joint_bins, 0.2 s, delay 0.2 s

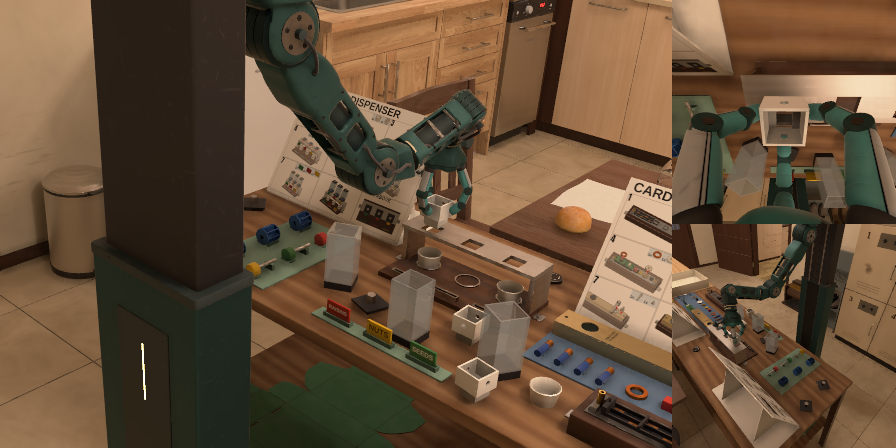R joints 6 33 75 36 -89 120, 590 11 154, 0 1 -100, -51 -86 -1, 48, tips 0 -35 152, 31 18 151, -23 13 150. Torso joints 725. Base. Camera -810 -867 883, 70 57 -43, 65 -76 6

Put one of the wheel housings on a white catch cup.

128 125 133 128 128 128 57 128 128 128 128 129 128 130 127 127 128 128 128 128
